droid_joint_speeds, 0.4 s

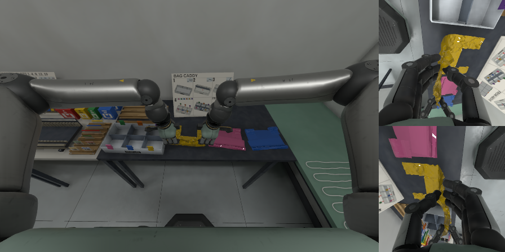R joints 102 30 -107 115 -67 -6 -6, 505 -74 908, 21 13 -97, -98 0 -21, 0, tips 0 -10 145, 23 11 146, 0 7 146, -23 10 147. L joints 97 32 -100 115 -72 -8 -10, 506 80 910, 20 -14 -97, 98 -1 21, 0, tips 0 10 145, 23 -11 147, 0 -6 146, -23 -10 147. Torso joints 706. Base. Head 0 49. Camera 134 0 1430, 66 0 -75, 0 -100 0

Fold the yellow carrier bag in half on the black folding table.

[0.01, -0.02, 0.02, -0.10, -0.01, 0.10, -0.07, 1.00, 0.000, 0.000, 0.000, 0.000, 0.000, 0.000, 0.000, 0.000, 0.000, 0.000, 0.000, 0.000, 0.01, -0.02, 0.02, -0.14, -0.01, 0.10, -0.09, 1.00, 0.000, 0.000, 0.000, 0.000, 0.000, 0.000, 0.000, 0.000, 0.000, 0.000, 0.000, 0.000, 0.000, 0.000, 0.000, 0.000, 0.00, 0.00]
